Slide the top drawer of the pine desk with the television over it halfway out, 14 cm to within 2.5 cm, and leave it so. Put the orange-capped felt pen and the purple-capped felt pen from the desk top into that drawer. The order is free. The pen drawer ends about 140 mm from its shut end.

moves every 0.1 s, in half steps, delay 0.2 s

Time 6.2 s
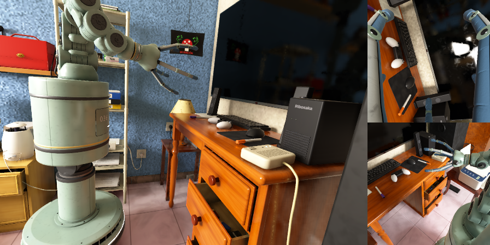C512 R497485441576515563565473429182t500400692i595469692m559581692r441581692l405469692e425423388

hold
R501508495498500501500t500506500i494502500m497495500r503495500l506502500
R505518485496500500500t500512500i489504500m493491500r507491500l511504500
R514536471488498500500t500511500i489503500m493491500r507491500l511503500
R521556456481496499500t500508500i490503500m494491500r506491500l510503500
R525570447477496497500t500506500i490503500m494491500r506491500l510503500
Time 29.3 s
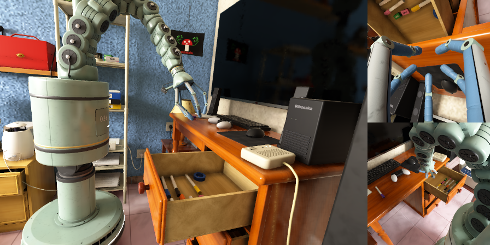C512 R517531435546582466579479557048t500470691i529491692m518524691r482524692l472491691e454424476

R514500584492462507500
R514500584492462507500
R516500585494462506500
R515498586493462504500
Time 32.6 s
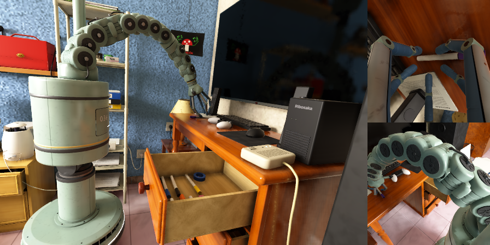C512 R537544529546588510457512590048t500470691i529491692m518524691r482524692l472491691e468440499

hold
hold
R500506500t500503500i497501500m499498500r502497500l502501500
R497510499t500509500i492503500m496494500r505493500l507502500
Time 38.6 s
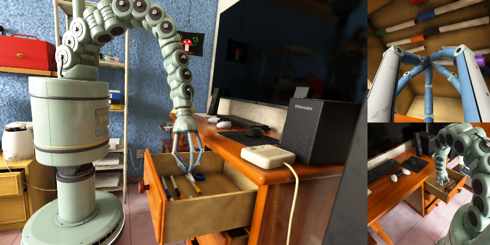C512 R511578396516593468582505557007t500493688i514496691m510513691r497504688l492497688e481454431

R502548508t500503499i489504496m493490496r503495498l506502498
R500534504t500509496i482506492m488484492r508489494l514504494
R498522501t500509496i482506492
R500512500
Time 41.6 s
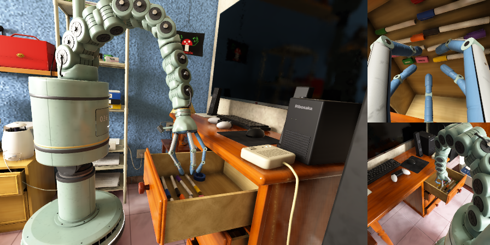C512 R511573395518593468581504558048t500470691i529491692m518524691r482525692l471491691e480452431

R460442438502496487500
R446456422503494485500
R437464414503492482500e440478447
R434474413505492481500e443496449
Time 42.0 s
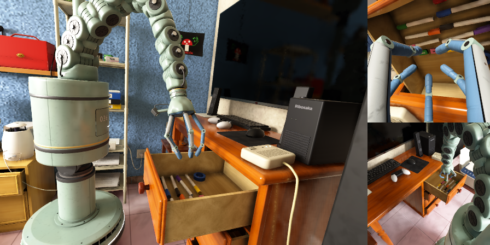C512 R507557387524592469580499560048t500470691i529491692m518524691r482525692l471491691e471437424

R426492415503494482500e449518451
R425506416503494482500e453540442
R422516416503492482500e447550427
R422520420504492479500
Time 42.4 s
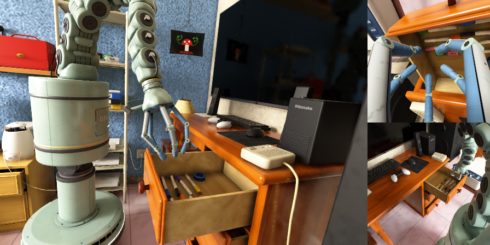C512 R492552367539588474575485564048t500470691i529491692m518524691r482525692l471491691e457438411

R432532430504492479500
R448546445504492479500
R468566468504492479500e437572398
R482582485502494480500e438584408
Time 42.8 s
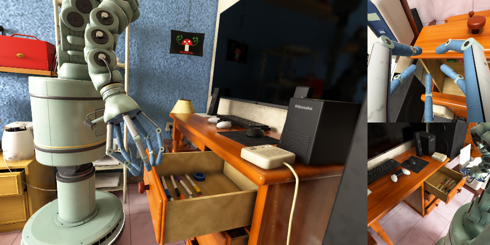C512 R479556353551583478570475567048t500470691i529491692m518524691r482525692l471491691e448446397

R485592481502496483500e434592413
R490588487503494482500e424590412
R505568504502496487500e448574438
R514544504500498493500e476546470
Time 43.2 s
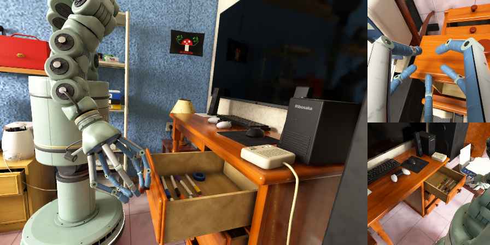C512 R475571348564575484561463570048t500470691i529491692m518524691r482525692l471491691e435463378

R525522507e502526496
R529514511e520514507
R537504513500500500500e531504517
R546502515e536504519
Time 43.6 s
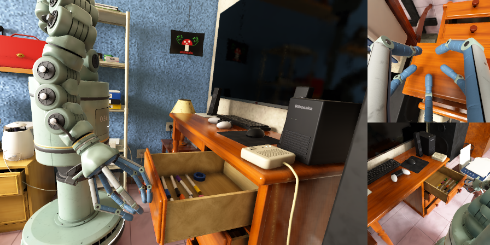C512 R479582350569571486557458571048t500470691i529491692m518524691r482525692l471491691e430475370

R559504522r494508502
R568506523r491512503
R569504525r490514504
R569504525r489515504
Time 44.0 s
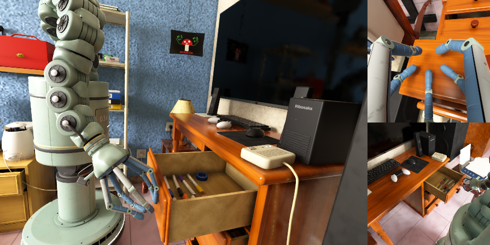C512 R485581352570570486557457570040t500470691i529491692m518524691r489515689l471491691e433475372

R569504525r488517504
R567504524r487518504
R561502523r486519504
R553502520r485520504
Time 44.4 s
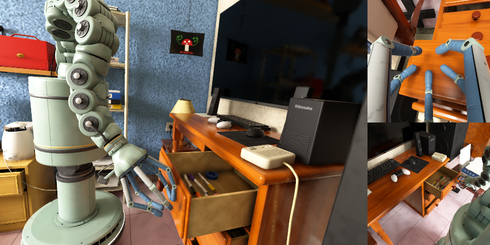C512 R497582356571569486556457570041t500470691i529491692m518524691r488517689l471491691e442476377

R541502516r485521504
R532500512r484522504
R521500509r484522504
Rr483523504
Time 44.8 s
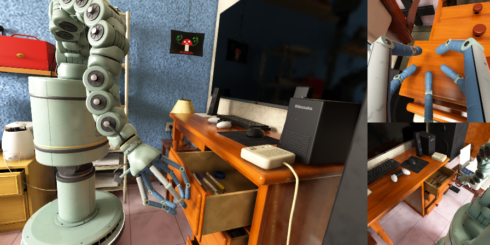C512 R505582359570570486556457570043t500470691i529491692m518524691r486519690l471491691e447476381

Rr482524504
Rr482525504
Rr481526504
R506496503r481526504
R498490501r480527504
R481482495
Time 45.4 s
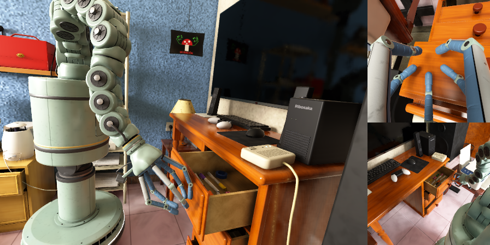C512 R506582359570570486557457570044t500470691i529491692m518524691r485520690l471491691e448476381

R464474489r483524503
R454458485
R456442484r499502500
R457432485r512483498
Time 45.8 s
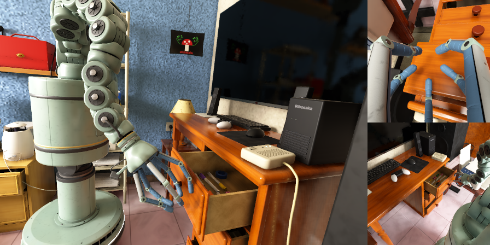C512 R501579358570571486557458571061t500470691i529491692m518524691r470541694l471491691e446473381

R463428487r515479497
R474444492r512484497
R483466494
R492486498
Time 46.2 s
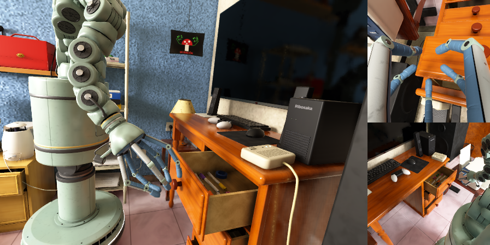C512 R492565354569571486557458571054t500470691i529491692m518524691r477532693l471491691e443461382

Rr501499500
hold
hold
hold
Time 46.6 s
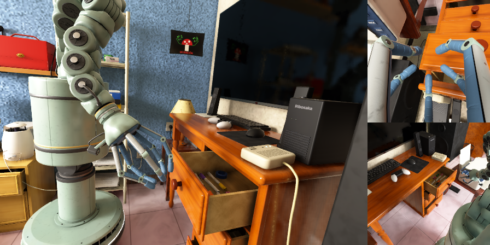C512 R490561354569571486557458571048t500470691i529491692m518524691r482525691l471491691e442457383

hold
hold
hold
hold
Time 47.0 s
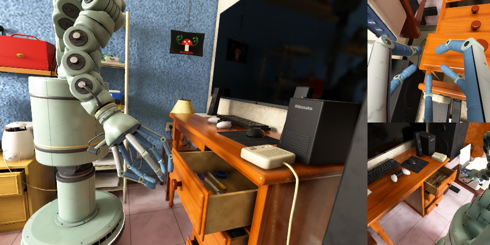C512 R490561354569571486557458571047t500470691i529491692m518524691r482524691l471491691e442457383

hold
hold
hold
hold
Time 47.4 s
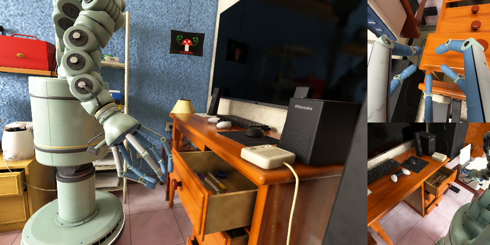C512 R490561354569571486557458571047t500470691i529491692m518524691r482524691l471491691e442457383

done
